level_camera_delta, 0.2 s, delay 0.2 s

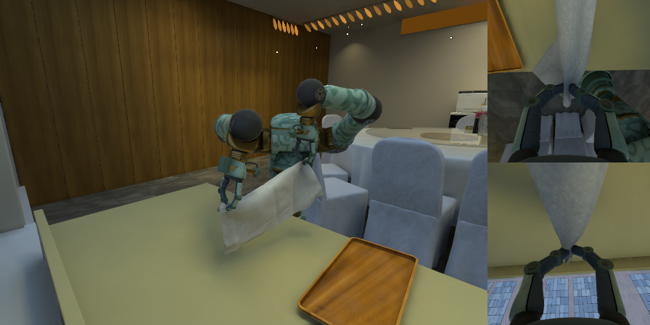R -38 210 485, -25 95 -21, 65 0 -76, 0, tips 0 -4 94, 0 7 95. L 152 154 637, -5 100 6, -64 -8 76, 0, tips 0 4 94, 0 -6 94. Camera 1152, 0 24 97, 100 1 0

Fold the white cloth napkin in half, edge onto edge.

R502500499500500500501t500531467i500463448 L506555516544500537500t500470468i500536451
